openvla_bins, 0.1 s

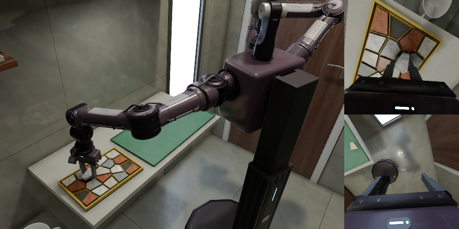R 467 -316 1549, -3 83 56, 82 -29 48, 110. L -344 237 1157, -4 82 56, -95 -21 24, 37. Base. Camera 908, 3 -83 -56

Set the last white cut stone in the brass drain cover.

128 128 128 128 128 128 255 128 127 129 128 128 128 67 128 128 128
